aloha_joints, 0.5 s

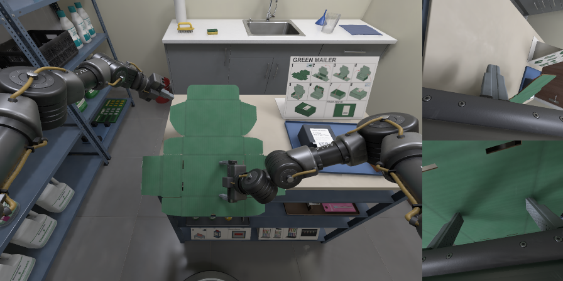R joints 76 26 -117 118 -21 -53 52, 478 -43 913, 53 43 -74, -81 1 -58, 109. L joints 91 18 -117 39 -23 40 -31, 799 175 1059, 37 -62 -69, 0 -74 67, 0. Torso joints 827. Base. Head 0 48. Camera 126 0 1521, 67 0 -74, 0 -100 0
[1.582, 0.320, -2.042, 0.686, -0.397, 0.689, -0.537, 0.00, 1.326, 0.450, -2.039, 2.066, -0.363, -0.922, 0.900, 0.99, 0.827, 0.000, 0.000, 0.000, -0.001, 0.839]

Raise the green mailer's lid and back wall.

[1.542, 0.163, -2.045, 0.542, -0.394, 0.689, -0.492, 0.00, 1.316, 0.448, -2.045, 2.049, -0.340, -0.926, 0.870, 1.00, 0.826, 0.000, 0.000, 0.001, -0.001, 0.838]
